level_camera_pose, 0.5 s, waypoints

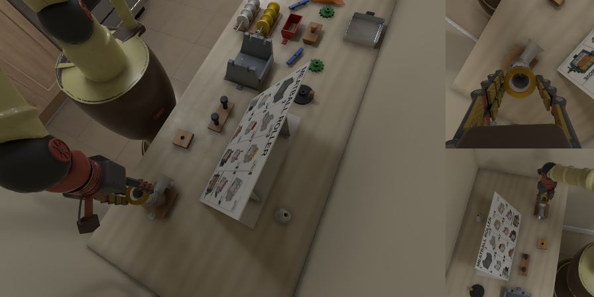R -279 520 81, 0 100 0, 98 0 21, 58. Base. Camera 698, -9 93 35, 99 10 0
R430630270500600500598500521058 B500500500

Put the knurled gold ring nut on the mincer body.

R430633271500600500598499521049 B500501500
